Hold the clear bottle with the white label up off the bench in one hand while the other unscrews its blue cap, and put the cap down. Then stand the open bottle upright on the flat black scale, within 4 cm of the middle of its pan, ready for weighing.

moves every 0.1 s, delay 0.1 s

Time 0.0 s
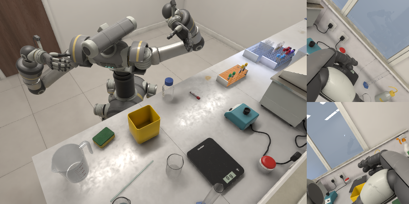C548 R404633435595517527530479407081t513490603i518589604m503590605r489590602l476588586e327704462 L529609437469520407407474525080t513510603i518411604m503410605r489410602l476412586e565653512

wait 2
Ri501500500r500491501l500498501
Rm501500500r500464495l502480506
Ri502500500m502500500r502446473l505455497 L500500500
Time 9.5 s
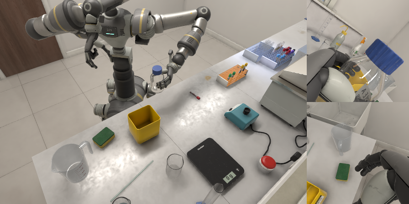C548 R450623418549585481421534448064t513501604i520578605m505578605r491534556l482533550e375606456 L502660434408514464464504593057t515495604i517425605m503425605r489424602l476423591e572622530

R519509492509512508500e539479501 L463480470499509496500
R519508492509512508500e541483502 L462488470499508495500
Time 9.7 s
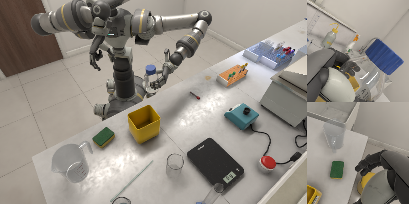C548 R454626416542589482415532459064t513501604i520578605m505578605r491534556l482533550e383601456 L493655427406517471472506596057t514495604i517425605m503425605r489424602l476423591e573626520

R517507494508510507500e538486503 L466496473499507496500
R514507495507509506500e535490503 L470502477499506497500
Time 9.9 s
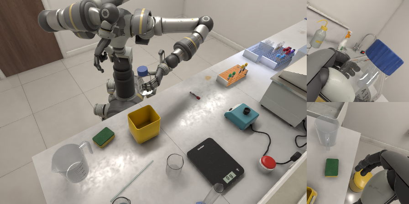C548 R458627415535592485410529468064t513501604i520578605m505578605r491534556l482533550e392598457 L485654421405520476477507597057t514495604i517425605m503425605r489424602l476423591e573629510

R511505495506508506500e531493504 L473504480500505497500
R509504497505506504500e525496503 L480505486500504498500
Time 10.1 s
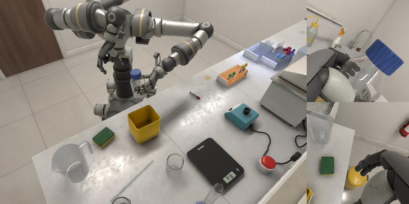C548 R460629414530595488407526475064t513501604i520578605m505578605r491534556l482533550e399596458 L479655417404522480482508598057t514495604i517425605m503425605r489424602l476423591e572634501

R506502498503504503500e516498503 L488504491499503499500t499454487l502503501
R505502498502503502500e513499502 L490503493499502498500
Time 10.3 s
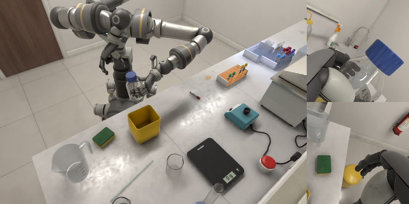C548 R461629414527596489405524479064t513501604i520578605m505578605r491534556l482533550e403596459 L476656415404523483484509598057t513495604i517425605m503425605r489424602l476423591e571637498

R505502498502503502500e513499502 L490504493500502498500e496504486
R505503498503503502500e514499503 L489505493500502499500e495500484
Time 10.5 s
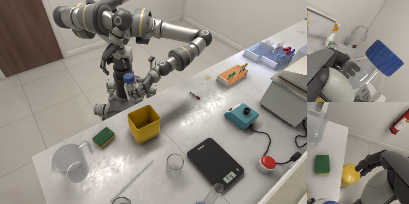C548 R462630413525596490405523482064t513501604i520578605m505578605r491534556l482533550e406596459 L474657413404524484486509599057t512495604i517425605m503425605r489424602l476421590e570638495

R505502498503504503500 L488504491500502498500i501527497l502500500e494498482
R506502498503504503500 L487504491500503498500
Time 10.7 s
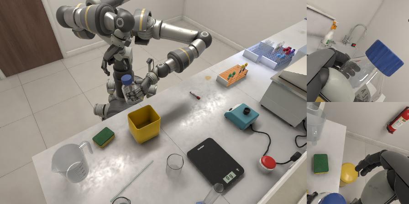C548 R463630413523597492404522485064t513501604i520578605m505578605r491534556l482533550e410596460 L471658411404525486488509599057t512495604i517425605m503425605r489424602l476421590e569638491

R505503498502503502500 L491504494
L496502497
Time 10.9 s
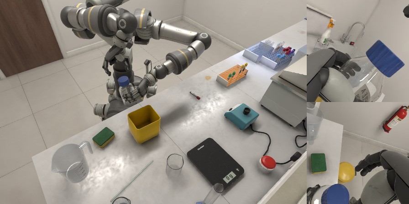C548 R465631412521597493403520488064t513501604i520578605m505578605r491534556l482533550e413597460 L469660410404526488490509599057t511495604i518425605m503425605r490423602l477419589e568639488

hold
hold
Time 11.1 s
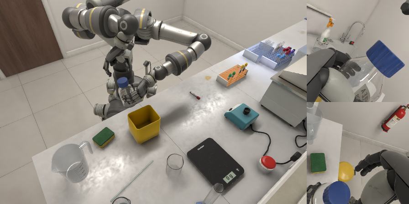C548 R465631412521597493403520488064t513501604i520578605m505578605r491534556l482533550e413597460 L469659410404526488490509599057t511495604i518425605m503425605r490423602l477419589e567639487

R500501501 L501500501500500499500
R502507499
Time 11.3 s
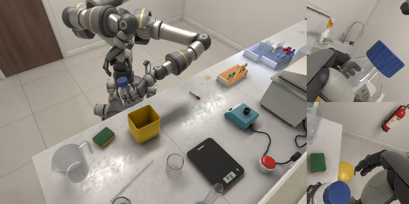C548 R465631412521597493403520488064t513501604i520578605m505578605r491534556l482533550e413597460 L469660410404526488490509599057t511495604i518425605m503425605r490423602l477419589e567638487

R504514498500500501500
R506520498500500502500 Lt503454488r500507500l500502501
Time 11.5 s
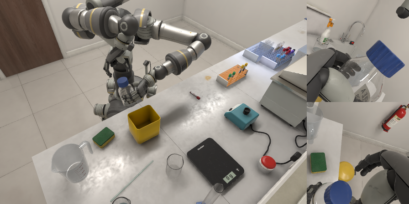C548 R465634412521598493403520488064t513501604i520578605m505578605r491534556l482533550e414598460 L469660410404527488490509599057t511495604i518425605m503425605r490423602l477419589e568638487

R507523498t500503500i500497500m500498500
R506522498t500507500i500494500m500495500
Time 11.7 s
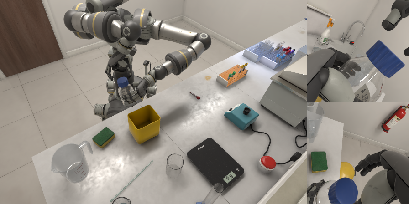C548 R467639411519598493402519488064t513501604i520577605m505578605r491534556l482533550e415601459 L469660410404527488490509599057t511495604i518425605m503425605r489423602l477419589e568638487

R503517499t500510500i500491500m500491500
R502509500t500511500i500489500m500490500
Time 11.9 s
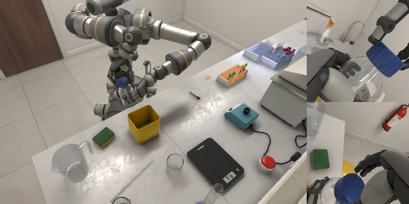C548 R468643411519598493402519488054t513506604i520572605m505573605r491534556l482533550e416603458 L469660410404527488490509599057t511495604i518425605m503425605r489423602l477419589e568638487

Rt500512500i500489500m500489500 L500499500
R500500500t500511500i500489500m500489500
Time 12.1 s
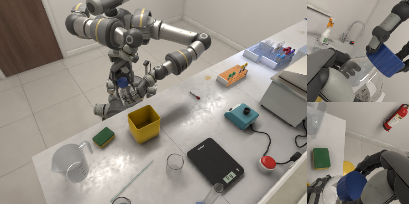C548 R468644411520598493402519488043t513511604i520566605m505567605r491534556l482533550e416603458 L469659410404527488490509599057t511495604i518425605m503425605r489423602l477419589e568638487

Rt500498500i500501500m500491500
Rt501516498i499493499m500494498r500500498 Lt504454487l500502501
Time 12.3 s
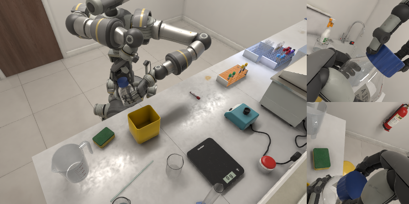C548 R468644411519598493402519488042t513511605i520565606m505564606r491534556l482533550e416603458 L469660410404527488490509599057t511495604i518425605m503425605r489423602l476419589e568638487

R500500500499498501500t503534490i498485497m500487495l501500498 L500500500500501500500
R501500500497488501500t505546481i498478494m499481492r500500497 L500500500500504500500
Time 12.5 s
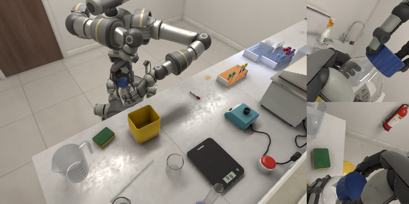C548 R468644411519598493403518487040t513512605i520565605m505564605r491534555l482533549e416603458 L469660410404527488490509599057t512495604i518425605m503425605r489423602l476419590e568638487

R500500500495475502500t504541484i498480495m499482493 L500500500501508500500
R499500500493461503500t501535488m500483494r500500498l501500498 L500499500502513499500
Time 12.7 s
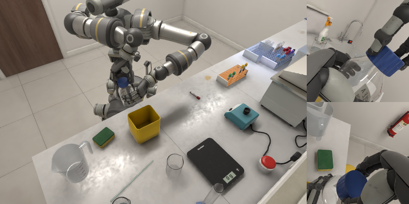C548 R468644411519598493406516469038t519514604i519566605m503563605r492534553l482533548e412601458 L469660410404526493496508600057t513495604i518425605m503425605r489423602l476420590e567638487

R499500500491451504500t496538486i499477494m501483494r500500498 L500499500503517498500
R500500500490446504500t489541483i500474493m502484494r500500498l500500498e454499496 L499499501504519498500i500529496e496504491
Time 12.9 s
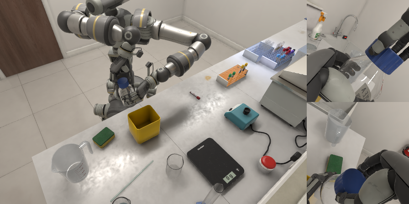C548 R468644411518598493423510437034t531516603i517566605m503559604r492534552l483533547e404599457 L470660409404528505506506600057t515494604i517424605m503424605r489423602l476420590e567638486

R501500499489445503500t482542481i501472492m502485494r500500498l500500498e450509494 L498500502504520498500
R501500499489444503500t480541481r500500498 L498501501504521498500e492511485
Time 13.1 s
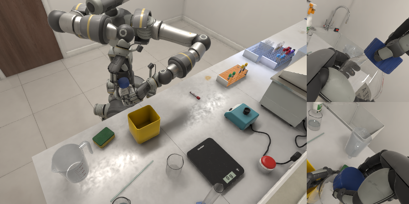C548 R468644411519598493454502411037t522515604i518566605m503562605r492534551l482533546e393600456 L469660410406529519520502598057t513494604i517425605m503424605r489423602l476420590e566639484

R500500500489445504500t488540483i500474493r500500498l500500498 L499499499504520499500
R500500501490446504500t498541483i498476493m501479492r500500498 L500500499504519499500e489513482
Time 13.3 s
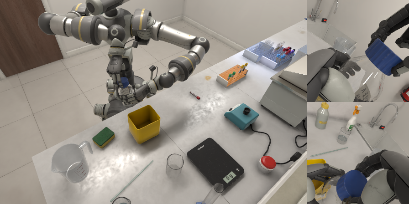C548 R468644411519598493495493400037t506515604i521564605m505565606r492533550l482533545e383603456 L469660411410528534535499594057t513495604i518425605m503424605r489423602l477419590e564642480

R500500501490447504500t504533489i497482496m500481494 L501499499503518498500e487515481
R499501500491451503500t506511499i498495500m499493499r500500501l500500501 L501500498503515498500
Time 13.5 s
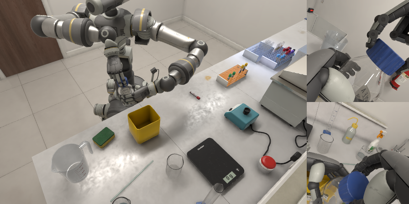C548 R468644411519598493535486407036t502516603i522563605m507566606r492533549l482533544e374607456 L469660411416529547548497588057t513494604i518425605m503424605r489423602l477419590e561645476

R499500500492458503500t506499501i499502500m499499500 L501500498502512499500e489511487
R499500500495475502500t505499500i499502500m499500500 L501499499501507500500
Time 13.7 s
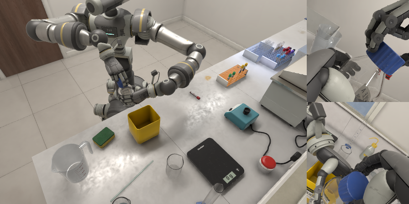C548 R468644411519598492563482424040t507514604i521565606m505566606r492533550l482533545e369611456 L469660411422529555556495583057t512495604i518425605m503425605r489423602l477419590e559648473

Rt502500500
Rt501500500i500501500m499500500
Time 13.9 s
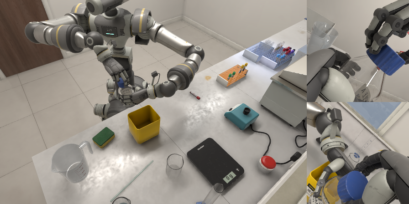C548 R468644411519598492568481429042t508513604i521567606m505567606r492533550l482533545e369612456 L470660411423528557558495582057t512495604i518425605m503424605r489423602l477419590e558648472

R500500501501502499500t500497500i500502500m499502500 L501500500500499500500
R500501500503512499500t501493500i500506500m500506500r500500501l500500501 L500500500500496500500
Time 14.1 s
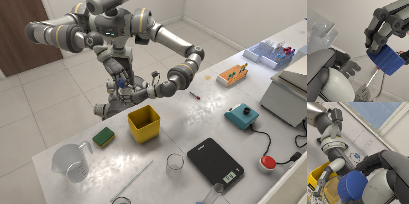C548 R468644411520598493567481429044t509512604i521568606m504568606r492533550l482533545e368612456 L470660411422528556557495582057t512495604i518425605m503424605r489423602l477419590e558648472

R500501500505525499500t503491500i499509500m500510499r500500503 L500499501499492500500
R501500501507537498500t503491500i499510499m501511498l500500501 L501499501497488501500
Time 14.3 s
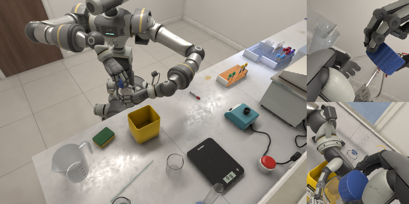C548 R468644411519598493553484417053t509507604i521573606m504573606r492533551l482533546e371610456 L469660411419528551552495585057t513494604i518425605m503424605r489423602l477419590e560648474

R501499501509547496500t503493500m501508499r500501503l500500501 L501500501497484502500
R500499500510552496500i500503500m501503500r500500502l500500501 L500500501497482501500
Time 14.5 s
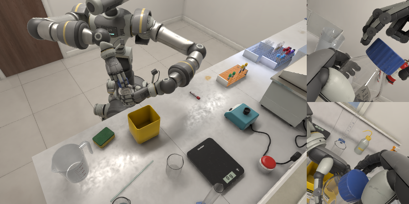C548 R468644411519598493521489403064t511502604i520578605m505579605r492533553l482533546e377605456 L469660411413528541542498591057t513494604i518425605m503424605r489423602l477419590e562647478

R500499499510553496500t501498500i499500500m500499500l500500501 L500499501496482501500
R500500500510554496500i500498500m500497500r500500501l500500501 L500500501496482501500
